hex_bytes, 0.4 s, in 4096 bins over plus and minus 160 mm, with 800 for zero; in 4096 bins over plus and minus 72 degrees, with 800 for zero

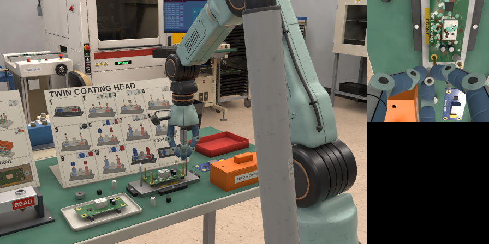R -1 434 1125, 1 100 0, -4 0 100, 7, tips 0 -10 147, 11 6 147, -11 6 146. Base. Camera 1394, 0 29 96, 100 0 0

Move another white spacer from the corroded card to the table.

81B472ADB800800800FFF80080C7F07F17FE7EF8057FC7EB800800800
